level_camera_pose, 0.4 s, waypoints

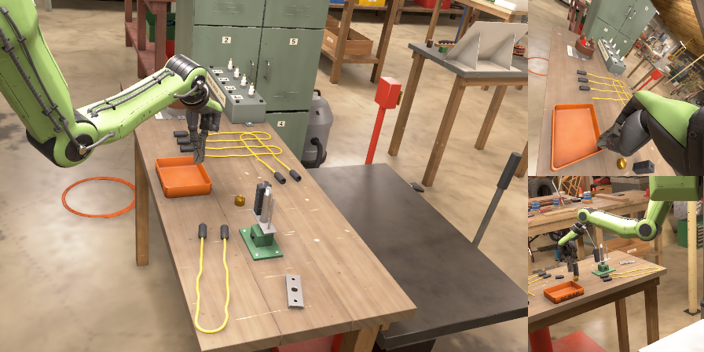R -88 552 1089, 2 100 -1, 39 0 92, 8, tips 16 30 124, 15 61 126, 7 45 62, -10 43 56. Base. Camera 705, 6 50 86, 99 -12 0
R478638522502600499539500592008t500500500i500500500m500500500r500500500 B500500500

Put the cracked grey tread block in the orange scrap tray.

R477646525498600501545500589000t502517495i503482493
